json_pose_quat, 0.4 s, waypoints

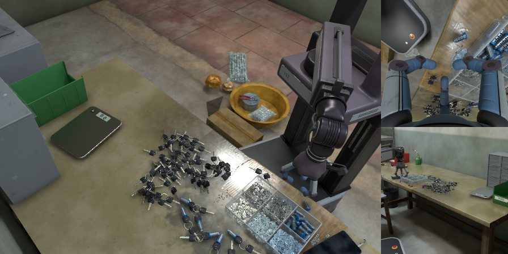R 358 328 63, 3 -3 -100, 94 34 2, 35, tips 0 -26 132, 22 13 132, -22 13 132. Camera 921 686 905, -30 -62 -73, -92 40 4
{"arm": {"position": [0.358, 0.328, 0.063], "rotation": [0.023, 0.575, 0.818, -0.002], "gripper": 0.035, "thumb": [0.000, -0.026, 0.132], "index": [0.022, 0.013, 0.132], "middle": [-0.022, 0.013, 0.132]}}

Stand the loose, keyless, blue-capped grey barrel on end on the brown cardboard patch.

{"arm": {"position": [0.339, 0.375, 0.064], "rotation": [0.038, 0.441, 0.896, 0.033], "thumb": [0.000, -0.025, 0.132]}}
